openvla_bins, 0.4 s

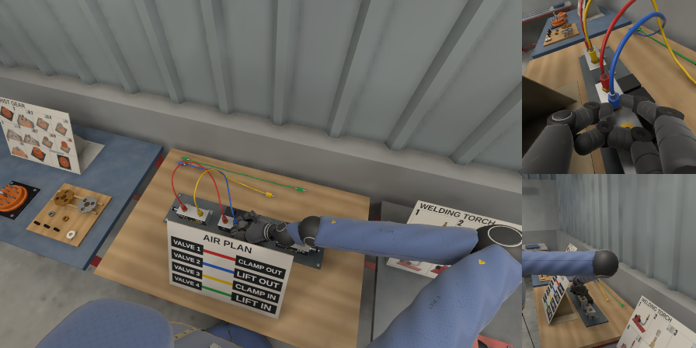R -95 206 1042, -67 5 74, 62 -51 60, 0, tips 0 -4 169, 15 24 175, -15 -25 119. Base. Camera 1063, -1 -55 -84

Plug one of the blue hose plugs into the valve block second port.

128 124 123 128 128 128 0 128 128 128 128 128 128 128 128 128 128 128 128
